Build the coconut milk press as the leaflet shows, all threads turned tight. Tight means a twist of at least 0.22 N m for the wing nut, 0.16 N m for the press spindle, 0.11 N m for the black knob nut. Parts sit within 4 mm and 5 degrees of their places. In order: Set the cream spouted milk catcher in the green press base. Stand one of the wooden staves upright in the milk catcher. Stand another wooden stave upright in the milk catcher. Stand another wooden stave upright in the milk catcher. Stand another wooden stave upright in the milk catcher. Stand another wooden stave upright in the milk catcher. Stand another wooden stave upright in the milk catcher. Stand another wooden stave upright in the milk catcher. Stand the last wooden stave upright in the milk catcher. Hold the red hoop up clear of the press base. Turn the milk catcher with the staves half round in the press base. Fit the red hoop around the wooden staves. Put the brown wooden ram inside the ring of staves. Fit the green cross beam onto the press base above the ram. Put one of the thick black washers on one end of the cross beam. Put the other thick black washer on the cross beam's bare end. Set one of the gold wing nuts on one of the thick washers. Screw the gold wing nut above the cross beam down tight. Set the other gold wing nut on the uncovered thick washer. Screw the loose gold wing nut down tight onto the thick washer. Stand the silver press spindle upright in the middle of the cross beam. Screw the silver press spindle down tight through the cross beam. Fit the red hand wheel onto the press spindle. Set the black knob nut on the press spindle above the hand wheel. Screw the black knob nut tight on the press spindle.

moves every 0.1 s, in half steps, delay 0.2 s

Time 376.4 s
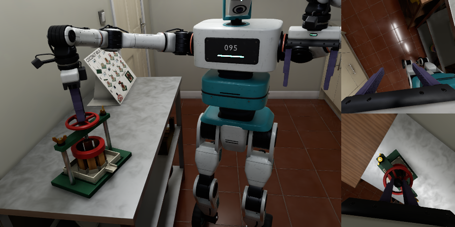C527 R420608454500600500493500600028e440560524 L599590448500600499409500541101e670545456

R500498500500608500500
R500498500500600500500
R500498500500588500516
R500498500500554500500
hold
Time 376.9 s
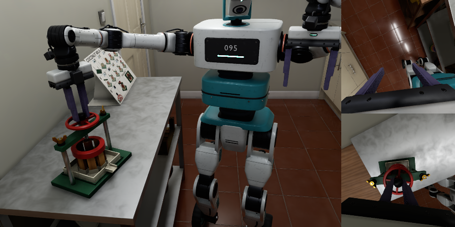C527 R420608454500600500578500563028e440560524 L599590448500600499409500541101e670545456

hold
R500498500
hold
R500500500500492500500
R500500500500454500500e501494502
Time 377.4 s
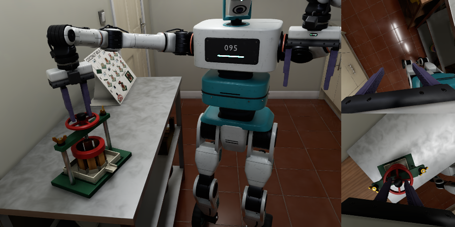C527 R420608454500600500583500556044e440560524 L599590448500600499409500541101e670545456

R501500502500414500500
R500500500500396500500
R498502501500392500500
R500500500500392500500
R500500500500396500500e501494502
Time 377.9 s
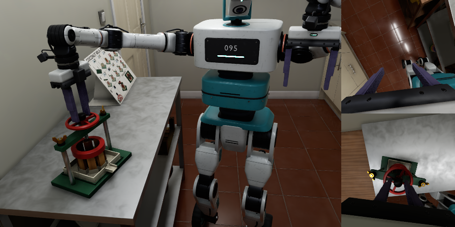C527 R420608454500600500521500598044e440560524 L599590448500600499409500541101e670546456

R500500500500412500500
R500500500500434500473
R500500500500454500500
R500500500500470500500
R500500500500484500500
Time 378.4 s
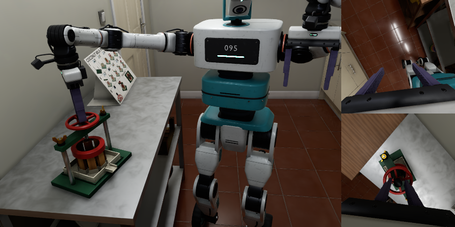C527 R420608454500600500449500586030e440560524 L599590448500600499409500541101e670546456

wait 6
R500502500
hold
hold
R500502500500532500500
R500502500500560500500
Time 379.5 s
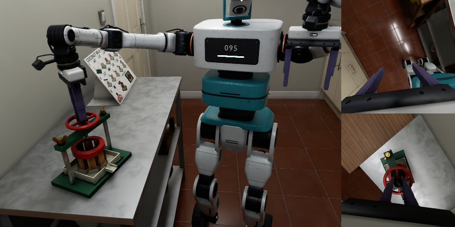C527 R420608454500600500443500582028e440560524 L599590448500600499409500541101e670546456

R500502500500558500500
R500502500500546500500
R500502500500540500500
R500502500500538500500e500494503
R500502500500538500500
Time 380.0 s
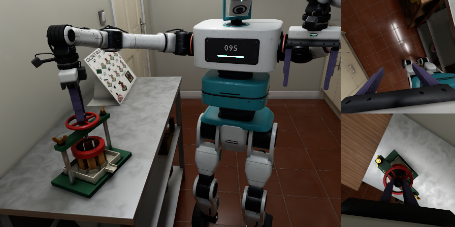C527 R420608454500600500488500599028e440561524 L599590448500600499409500541101e670546456

R500502500500540500500
R498502501500540500500
R498502501500538500500
R498502501500530500500
R498502501500522500500
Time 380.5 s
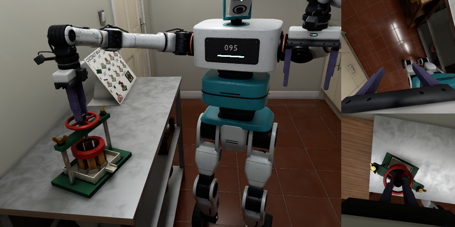C527 R420608454500600500522500598029e440560525 L599590448500600499409500541101e670545456

R498502501500516500500
R498502501502514499500
R500502500502514499500
R500502500500516500500
R500502500500516500500
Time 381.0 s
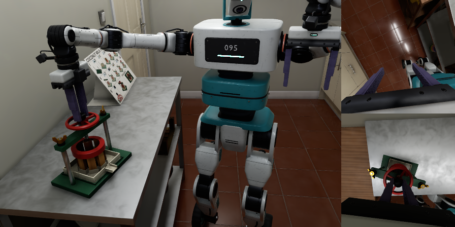C527 R420608454500600500535500594029e440560524 L599590448500600499409500541101e670545456

R500500500500514500500
R500500500500514500500
R500500500500514500500
R500500500500514500500
R500500500500516500500
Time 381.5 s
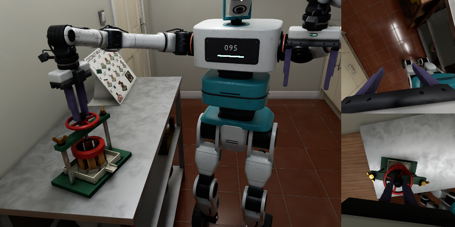C527 R420608454500600500546500589029e440560524 L599590448500600499409500541101e670545456

R500500500500526500500
R500500500500498500500
hold
hold
hold
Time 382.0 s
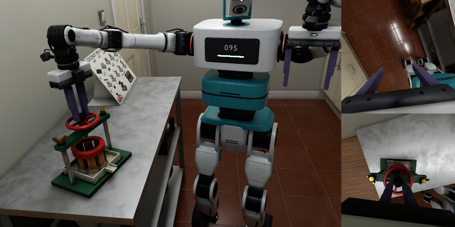C527 R420608454500600500551500586028e440561524 L599590448500600499409500541101e670545456

hold
R500500500500508500500
R500500500500520500500
R500500500500526500500
R500500500500524500500
R500500500500516500500
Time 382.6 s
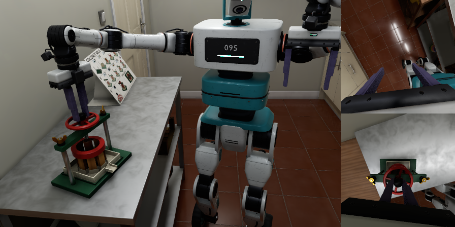C527 R420608454500600500560500580028e440561524 L599590448500600499409500541101e670545456

hold
hold
R498500501500504500516
hold
hold
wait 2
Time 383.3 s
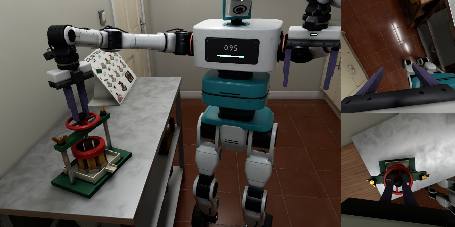C527 R420608454500600500565500576028e440561524 L599590448500600499409500541101e670545456

hold
hold
R502494499
R502488499
R503480500
R507474499
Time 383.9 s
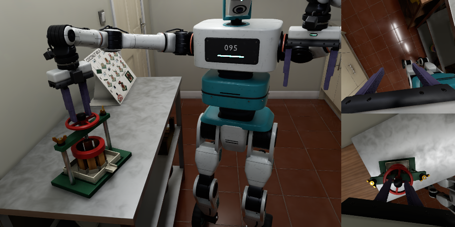C527 R420607454500600500566500575044e440560524 L599590448500600499409500541101e670545456

R517470505
R527468512498500501511
R540464522e491486527
R552458530500500500525e493474536
R559462535e496468539
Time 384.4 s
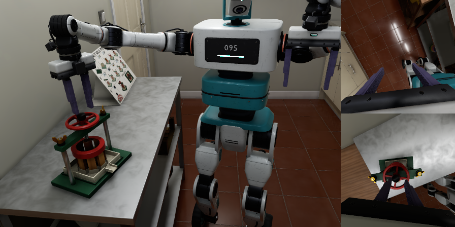C527 R424600455500600499566501575044e440558525 L599590448500600499409500541101e670545456

R560466537e498466540
R553470534e501464537
R543470532e504466530
R530476525e505474519
R520482515503500498500e506482511
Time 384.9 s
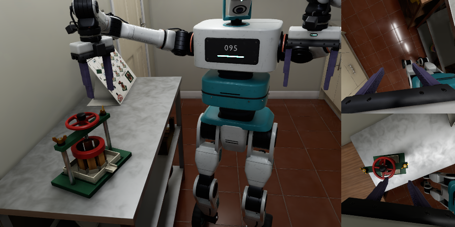C527 R440589466499600499566502575069e439548538 L599590448500600499409500541101e670545456

R509490505
hold
hold
hold
hold
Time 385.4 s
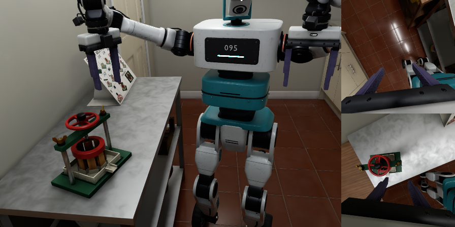C527 R444586468500600500566500575069e440545539 L599590448500600499409500541101e670545456

hold
hold
hold
hold
hold
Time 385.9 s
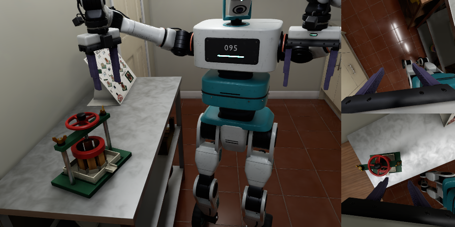C527 R444586468500600500566500575069e440545538 L599590448500600499409500541101e670545456

hold
hold
hold
hold
hold
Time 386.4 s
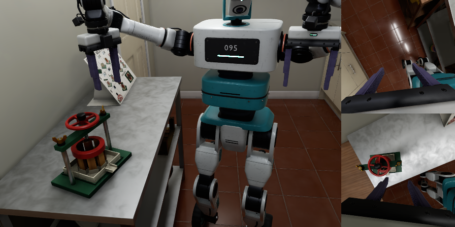C527 R444586468500600500566500575069e440545538 L599590448500600499409500541101e670545456

done
